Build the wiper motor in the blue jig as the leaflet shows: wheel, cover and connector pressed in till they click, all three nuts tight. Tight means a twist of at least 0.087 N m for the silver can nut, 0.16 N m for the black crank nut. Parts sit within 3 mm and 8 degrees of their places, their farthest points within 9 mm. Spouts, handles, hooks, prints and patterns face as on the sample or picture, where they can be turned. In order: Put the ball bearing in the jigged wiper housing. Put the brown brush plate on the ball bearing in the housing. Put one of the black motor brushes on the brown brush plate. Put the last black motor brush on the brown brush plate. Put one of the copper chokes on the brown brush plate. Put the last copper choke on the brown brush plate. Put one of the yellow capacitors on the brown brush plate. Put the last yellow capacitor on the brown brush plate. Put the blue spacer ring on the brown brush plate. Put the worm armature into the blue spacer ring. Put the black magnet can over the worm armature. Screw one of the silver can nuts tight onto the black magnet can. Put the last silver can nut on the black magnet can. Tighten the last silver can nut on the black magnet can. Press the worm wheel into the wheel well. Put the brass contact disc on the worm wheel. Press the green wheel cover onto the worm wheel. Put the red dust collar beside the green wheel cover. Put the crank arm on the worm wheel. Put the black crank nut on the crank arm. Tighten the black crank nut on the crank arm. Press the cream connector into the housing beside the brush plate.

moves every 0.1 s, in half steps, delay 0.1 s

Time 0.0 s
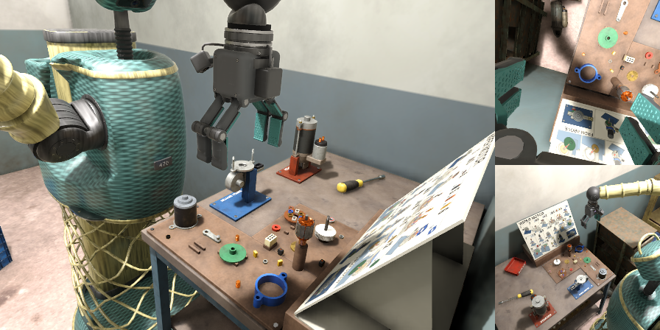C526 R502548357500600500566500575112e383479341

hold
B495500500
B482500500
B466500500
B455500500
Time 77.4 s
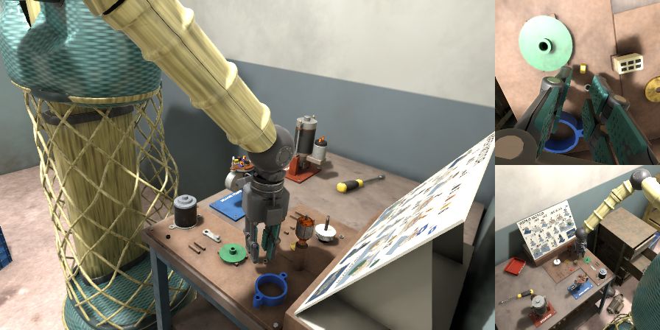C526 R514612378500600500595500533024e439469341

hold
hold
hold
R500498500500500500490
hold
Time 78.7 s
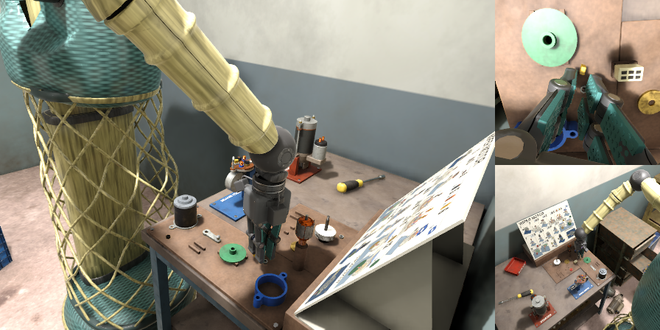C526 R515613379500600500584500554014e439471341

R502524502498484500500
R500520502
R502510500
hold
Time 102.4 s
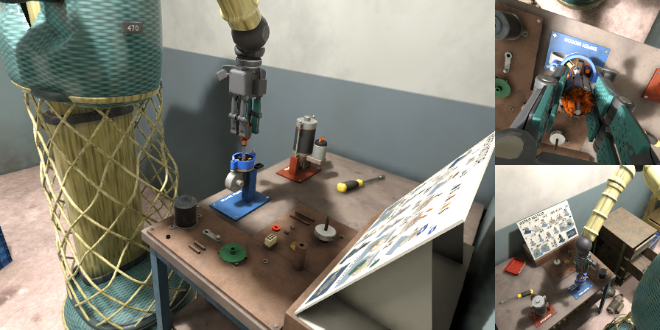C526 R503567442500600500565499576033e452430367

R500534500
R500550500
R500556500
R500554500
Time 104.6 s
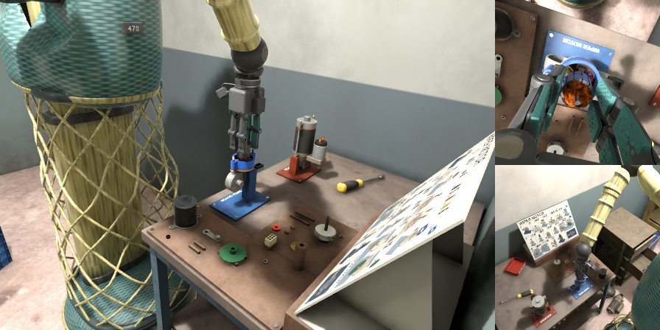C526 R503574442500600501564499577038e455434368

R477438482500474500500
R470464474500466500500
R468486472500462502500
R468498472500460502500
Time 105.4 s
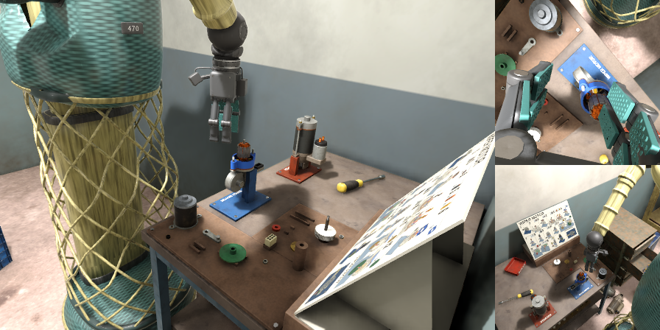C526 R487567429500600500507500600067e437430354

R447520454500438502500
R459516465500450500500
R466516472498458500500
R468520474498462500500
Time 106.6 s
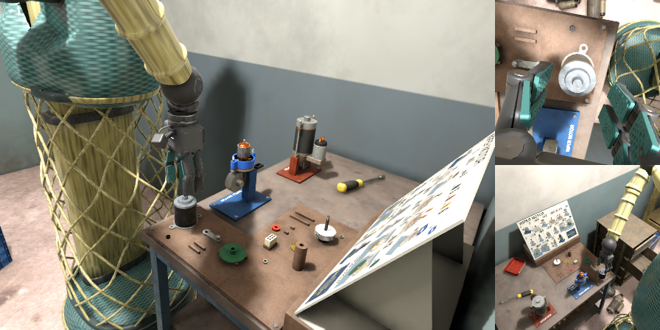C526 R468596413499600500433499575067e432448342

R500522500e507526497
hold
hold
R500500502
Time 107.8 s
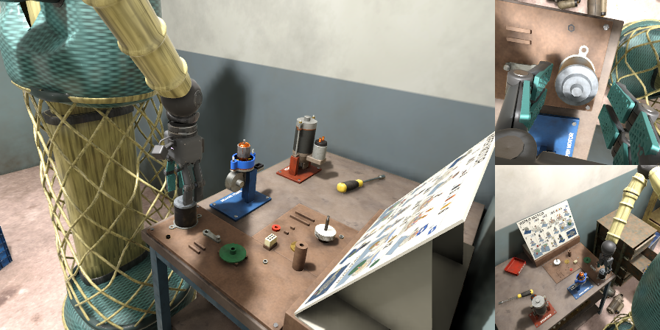C526 R468599413500600500434500575067e433451342

R502530502500498500500
R500542500
R500544500
R500534502e509536497
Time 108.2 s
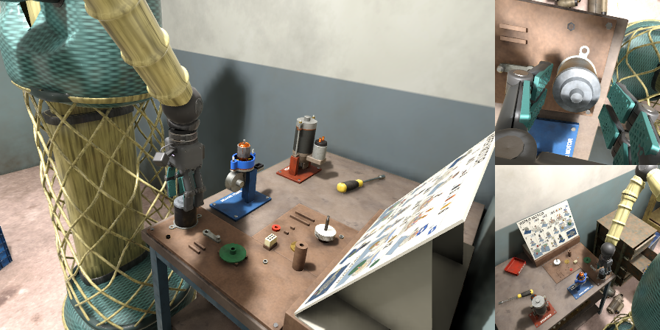C526 R468606413499600500433500574067e436458342

R500518500
R500506500
hold
hold
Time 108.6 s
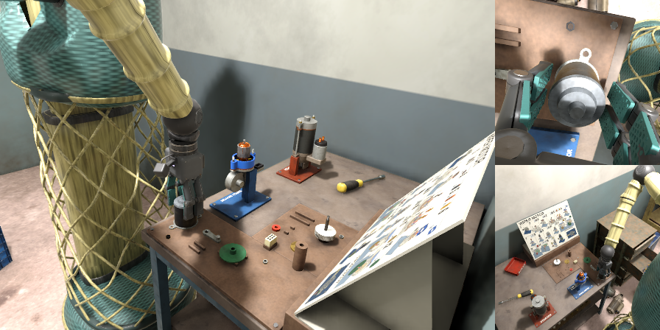C526 R468609413500600500433500574067e436460341

R502500500500500500460
R502500500500500500460
R500500500500500500460
R500500500498500500490
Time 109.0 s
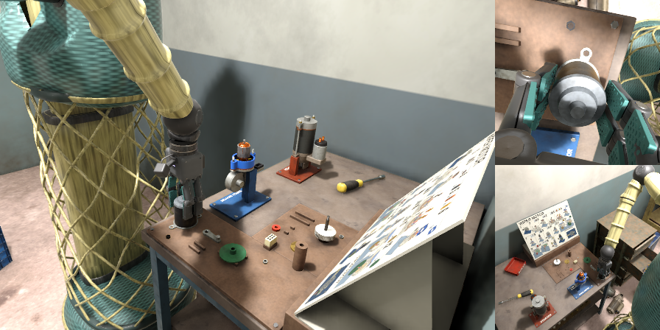C526 R468609413500600500433500574055e436460341

R500500500498500500490
R500500500500500500490
hold
hold
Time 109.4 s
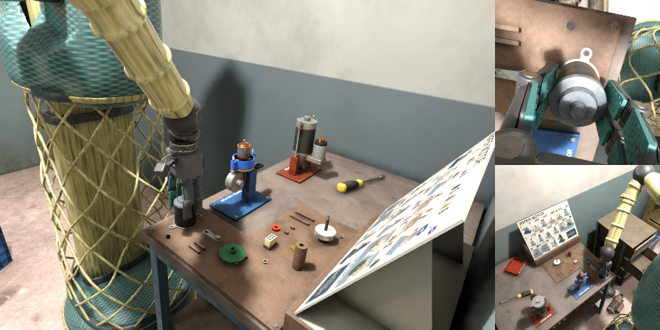C526 R468609413500600500433500574055e436460341

hold
hold
R500484502
R500464502
R507430507e485440505
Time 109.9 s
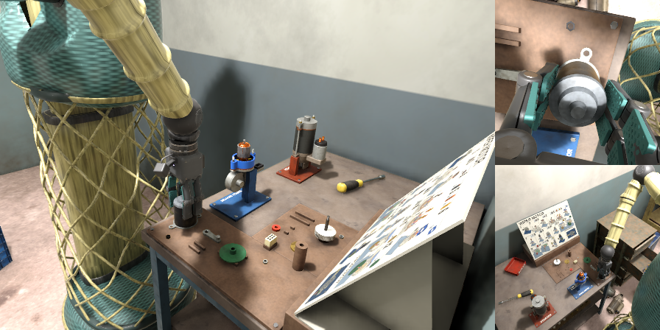C526 R468606413500600500433500574055e436457342

R514404513e481418513
R526390523500496500500e489406527
R540390537500494500500e500410536
R557394548500494502500e513422545
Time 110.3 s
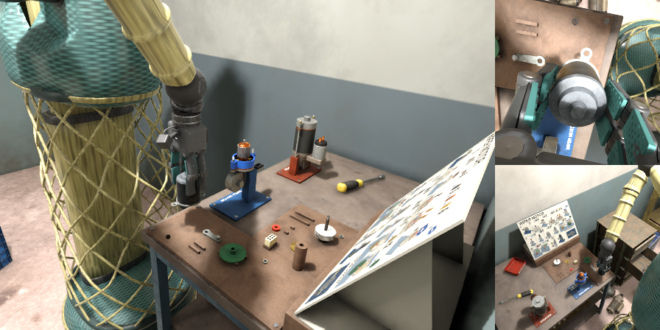C526 R473585418500600500431500573055e433439346

R565400556500494502500
R571402561500492500500
R572404563500492498500
R570406563500492500500
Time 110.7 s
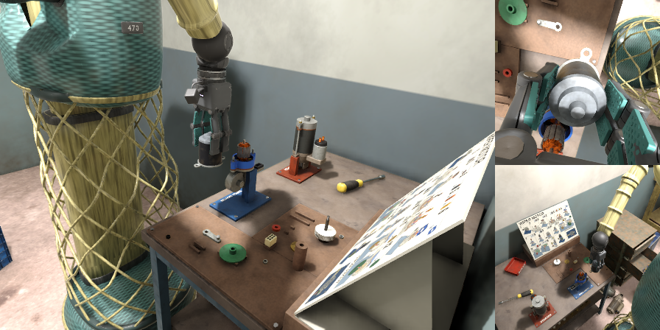C526 R486566428499600499428500570055e438425357

R569416561502492500500
R566458554502494498500
R553508544502496498500
R532536526500498500500
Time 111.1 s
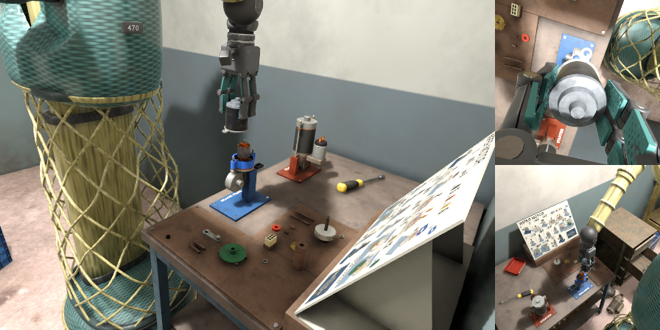C526 R500553440499600500425500566055e445424364

R512536510
R500522502
hold
hold
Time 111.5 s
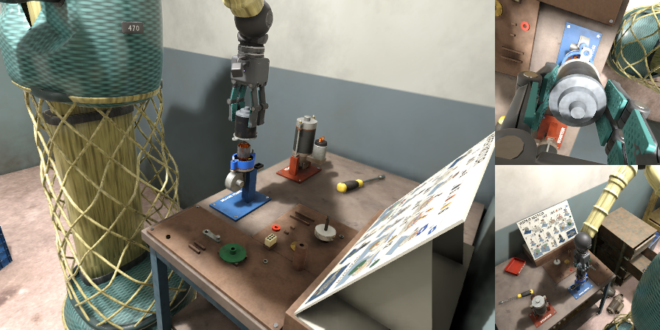C526 R503560443499600500424500566055e449427366

hold
R500512500500498500500
R498526500
R498540500
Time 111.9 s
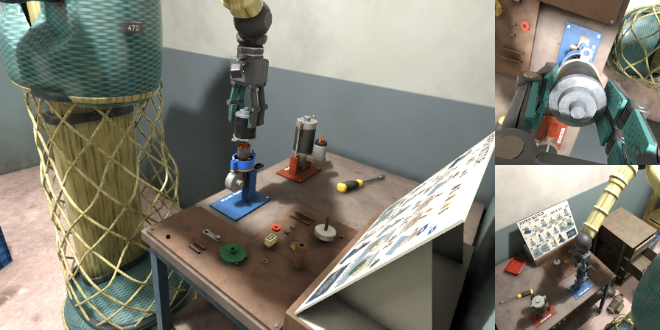C526 R503562442499600500424500565055e450429366

R500544500e521524508
R500538500e517520507
R500524502e511514504
R500514502e508508503
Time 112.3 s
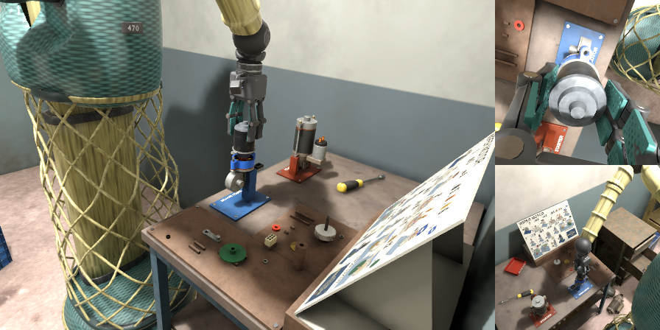C526 R503570442499600500424500565055e454434367

R500508500e504504503
Re500502500
hold
hold
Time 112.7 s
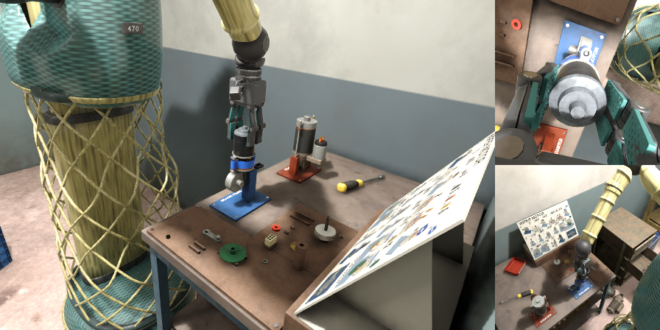C526 R503572442499600500424500565055e455435367

R500504500
R500510500
R500510500
R500508500
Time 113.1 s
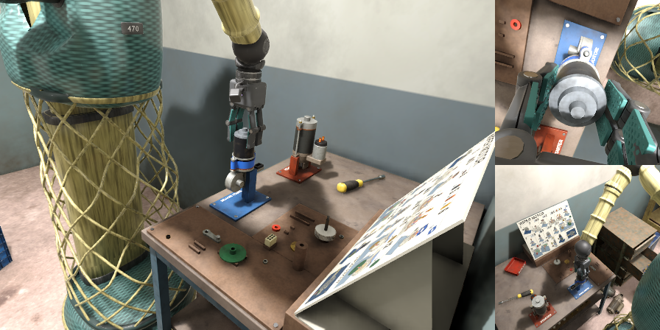C526 R503574442499600500424500565055e456436367

hold
hold
hold
R500500502500500500510
R500500502502500500505
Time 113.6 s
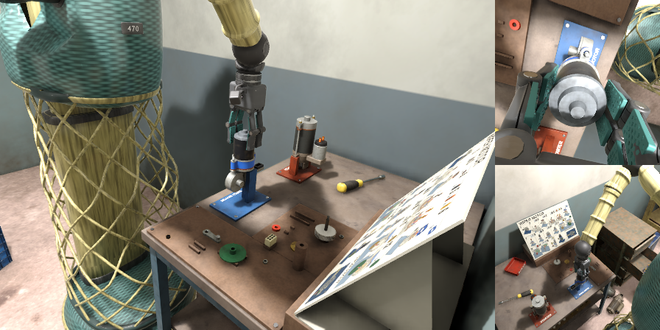C526 R503575442499600500424500565055e456436367

hold
R500500500500500500500
hold
hold
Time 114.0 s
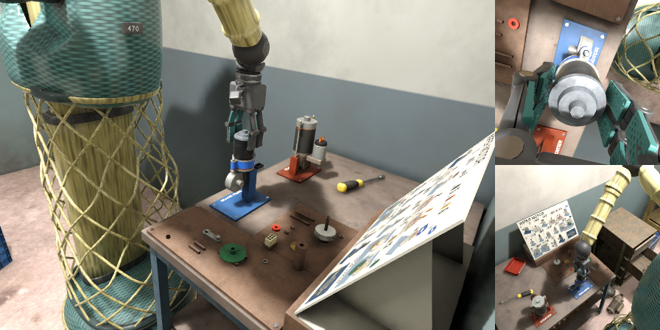C526 R503575442499600500424499565060e456437367

R500490500
R500474500
R501450496500502500500
R502424488500508500500
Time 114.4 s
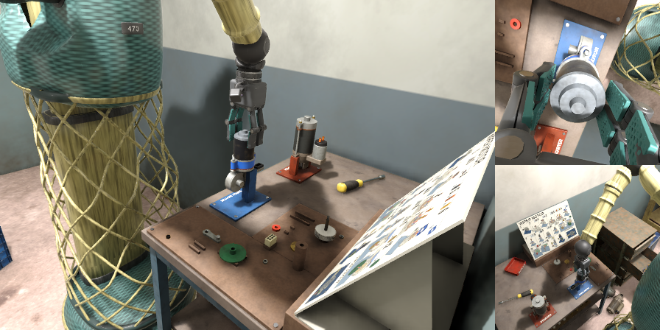C526 R503571442499600500424499565060e453433366

R506426477500518500460e458450487
R508454463500530500500
R512486455500536500500
R516508452500538500500
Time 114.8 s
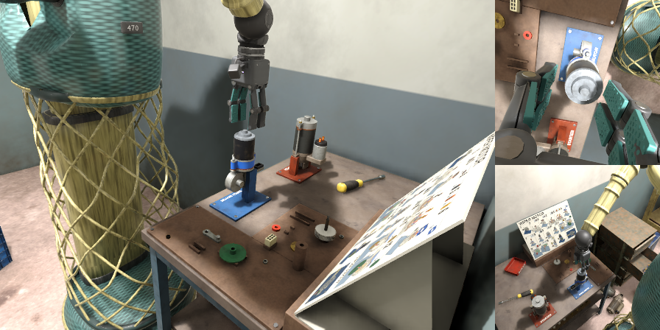C526 R504559436500600500436500577037e445426363

R517524446500542502500
R517538438500550502500
R522552421500562500500e495520485
R527566403498576498500e497526483
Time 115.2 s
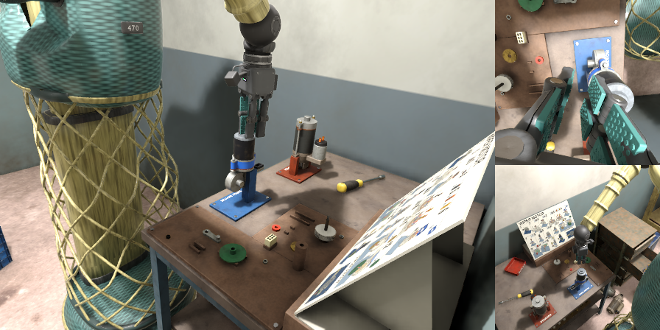C526 R509567421499600501472499596020e443430359

R529572393498584500500e499536480
R529574389498586500500e502542478
R530570396498582500500e503542480
R527564405498574500500e505540485
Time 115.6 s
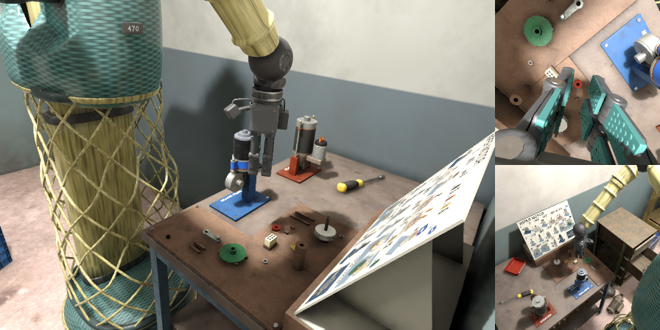C526 R514581401499600500526500596020e443439354

R522556421498564498500e506534489
R517546436498550498500e507530493
R515544448498542500500e509530495
R514550452498538500500e511536496
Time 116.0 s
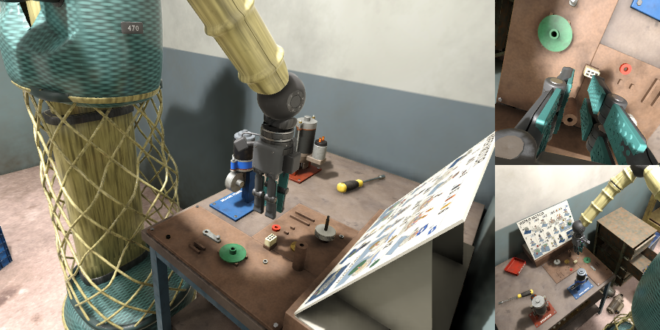C526 R518592384500600500565500576020e445447352

R511566457500534500500e518546499
R510582465500528498500
R506580477498520498500
R504560490
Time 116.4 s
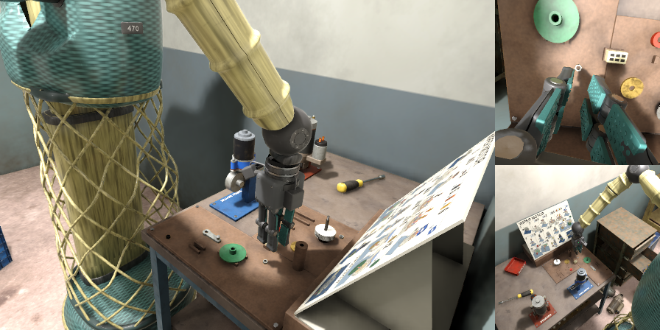C526 R520607376500600500581500558020e449458351

R502534500
R500512502500500500500
hold
hold
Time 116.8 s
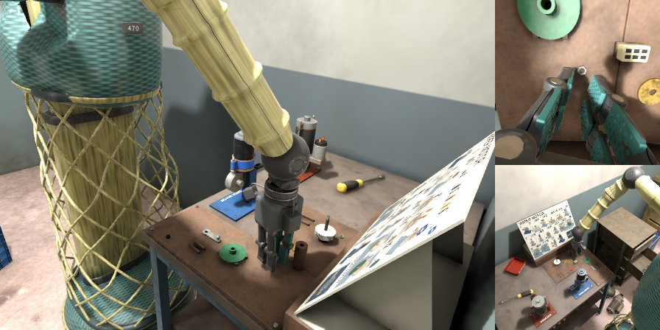C526 R521614375500600500583500556020e450462351

R500500500
R500508500
R500520500
R498526502500502500500
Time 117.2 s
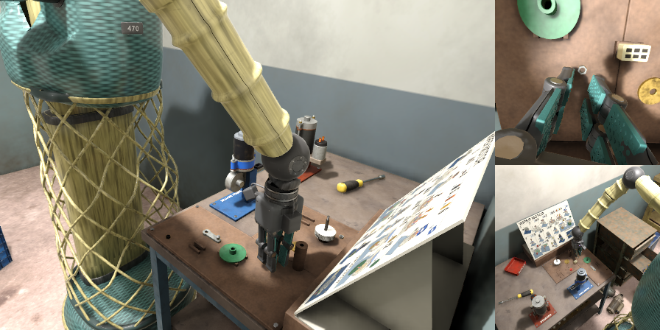C526 R521615375500600500583500556020e450464351

R500520500
R502510500
hold
hold
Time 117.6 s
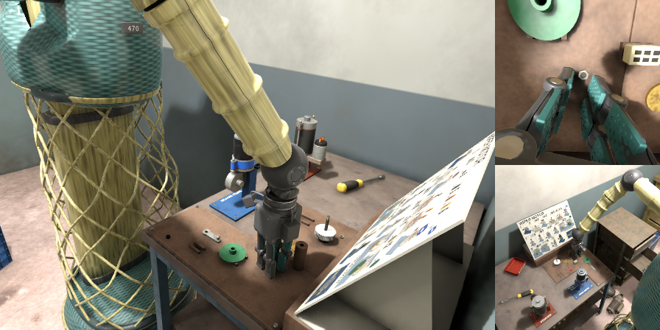C526 R521619375500600500583500556020e451466352

R500500500500500500480
hold
hold
hold
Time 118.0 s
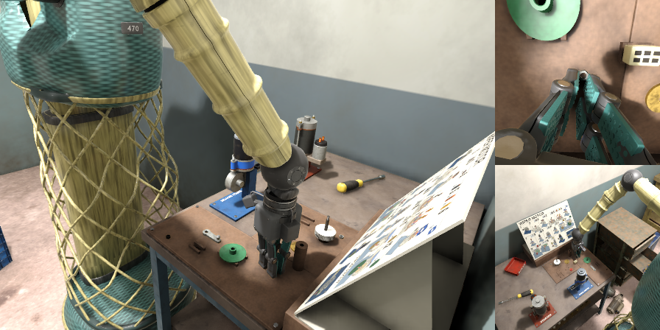C526 R521619375500600500583500556009e451466352

hold
hold
R500486500
R497470504500502500500
R488452522500510500500e500448512
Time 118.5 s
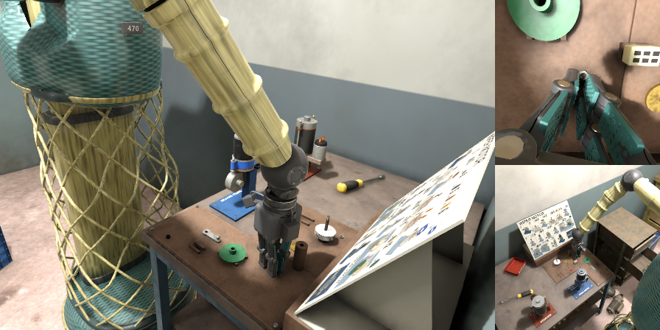C526 R521617375500600500583500556009e450464351

R478440545500522500500
R468432568500534502500
R459432586500542502500
R453434593500546502500e521400565
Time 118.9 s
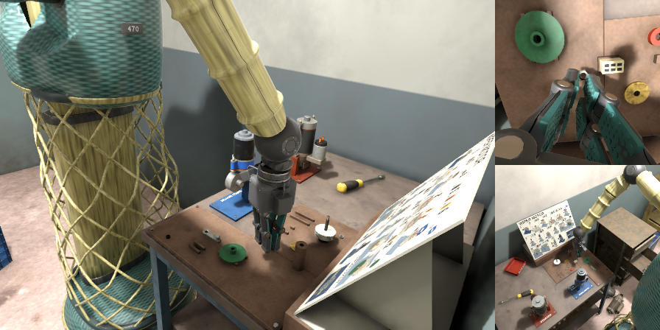C526 R516604386500600500592500539009e452446359

R453434595500546500500e523402575
R453434595500546502500e519404580
R453434595502548502500e516408586
R453434595502548500500e510410593
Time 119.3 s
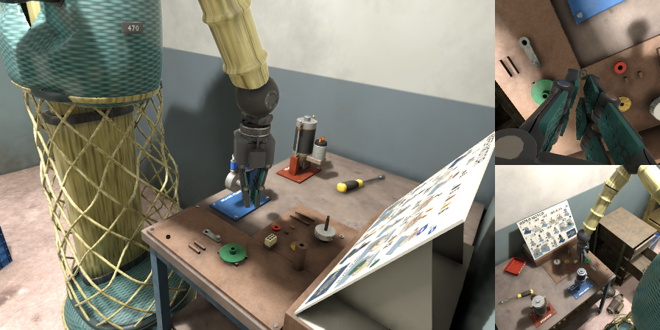C526 R506590406500600499600500505009e457424377

R453434593502546500500e506412596
R457442586502542502500
R465454573502536502500
R477484549502524500500
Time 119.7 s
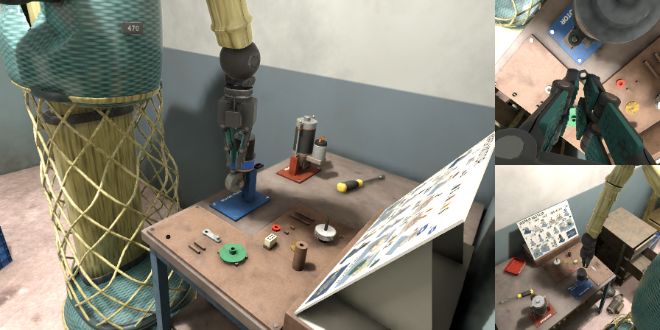C526 R496577425500600499596500473009e458407397

R492508525500512500500
R500512510
hold
hold
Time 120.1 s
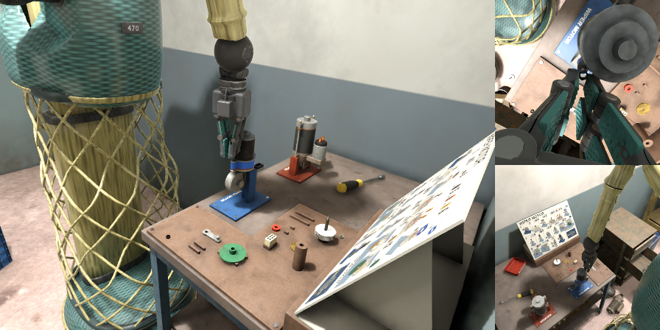C526 R495577430500600499594500465009e461407403

hold
R498508500
R500518502
R500518502
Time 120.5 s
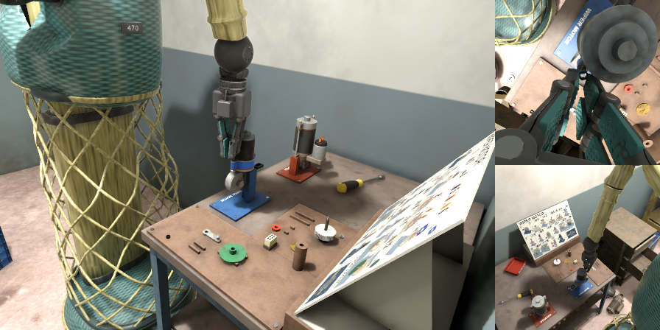C526 R494578430500600500594500465009e462408404

R500514500
R498510500
R500508500
R500508500
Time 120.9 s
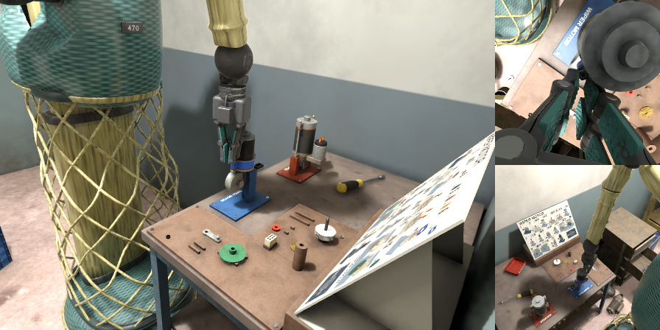C526 R494581430500600499594499465009e464409406

R500508502e506506503
Re503504505
Re501500504
Re502502502
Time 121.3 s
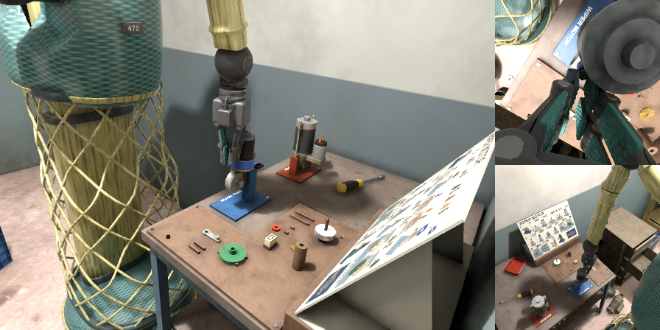C526 R495582430500600500594500465009e465410406

Re502500502
Re502500502
Re502502502
R498502502502506500500e503500507
R493502505502540500500
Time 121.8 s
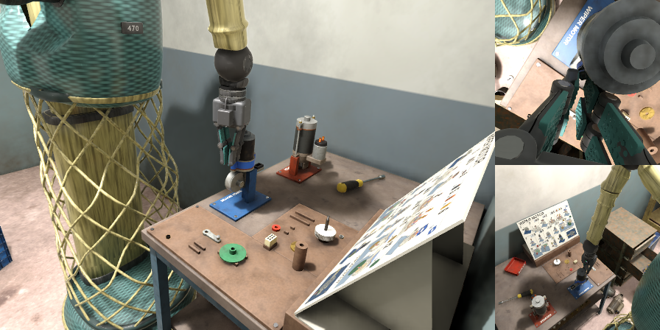C526 R494582430500600500593500463009e465410406

R488502508500568500510
R491502507500552502505
R497502504500520502500
R500500498
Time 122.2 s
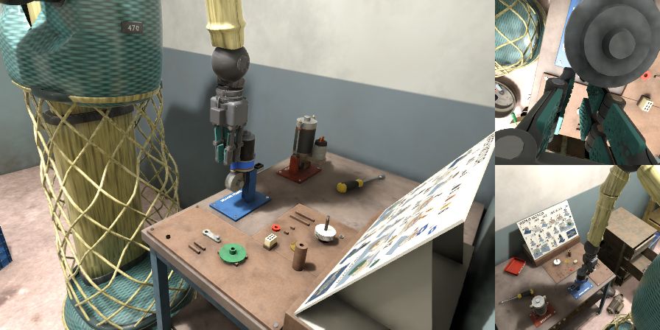C526 R493582431500600500576500435014e467408414

R496500497
R487500496
R481504491
R492504486
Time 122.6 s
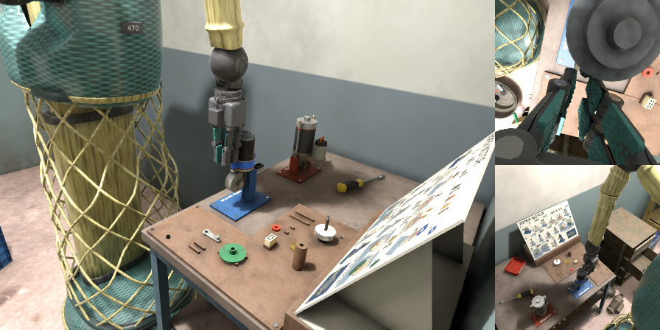C526 R491583430500600500576500435014e467408415

R506502487
R522500504
R526500525
R513498531
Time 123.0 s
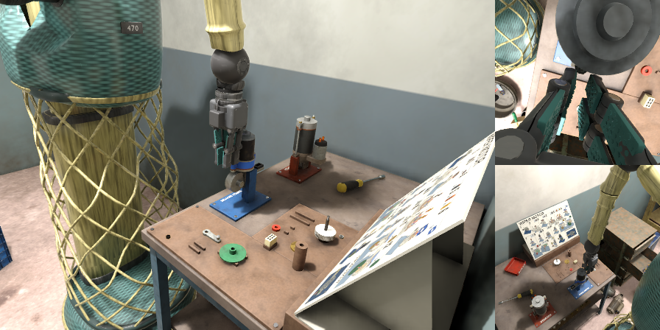C526 R493583430499600500576501435015e467410412

R499498520
R479500494e497494506
R470500474
R480500472
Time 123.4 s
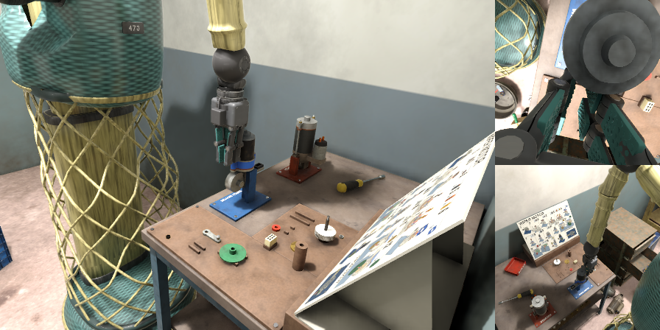C526 R491583429500600500576500435014e467408414

R501500484
R523500508
R528500525
R511500528
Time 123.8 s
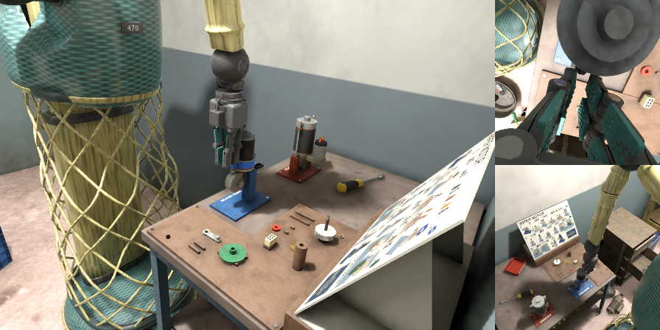C526 R494583430500600500576500435015e466410410

R497500518e504498513
R479500494e495498493
R472500477e487498469
R480500474e484506453
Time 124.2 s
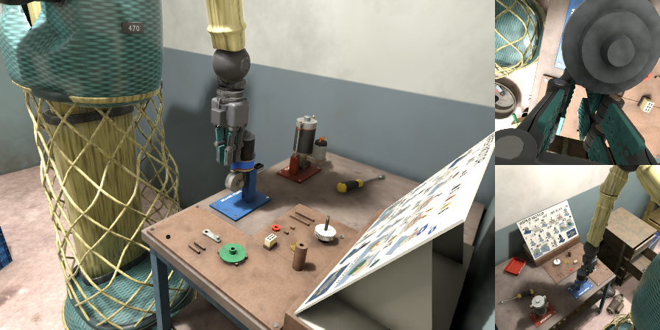C526 R492583430500600500576500435015e466409410

R501498484500500502500e485512445
R521500506
R528500525
R513500529
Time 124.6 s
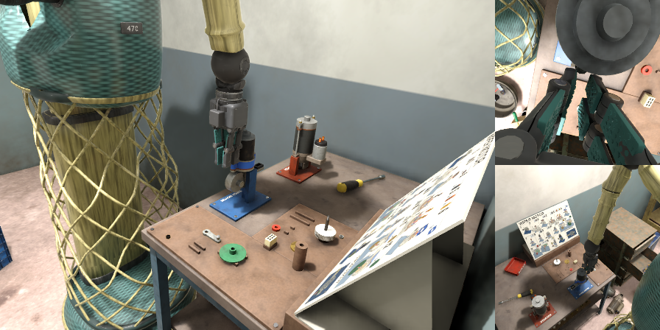C526 R493583430499600500576501435015e464412403

R497500518e503500507
R479500494e493498484
R472500475e488498478
R482500475e488500474
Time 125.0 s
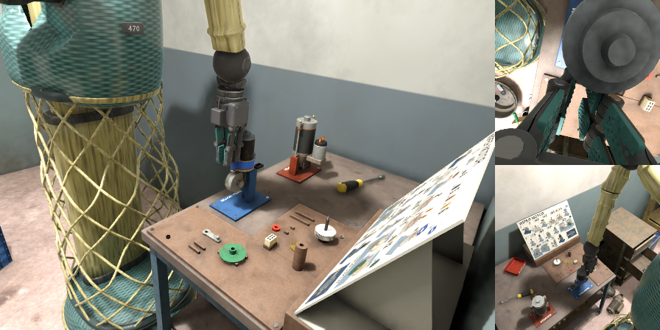C526 R492583430500600500576500435015e464412401

R500500486
R521500508
R528500525
R514500527
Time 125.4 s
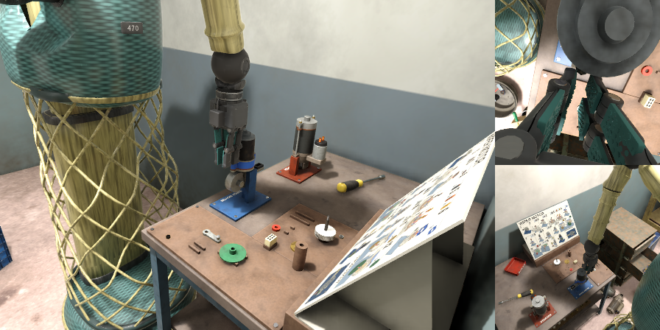C526 R494583431499600500576500435015e463414398

R495500517
R479500494
R472498477e491486505
R480498474
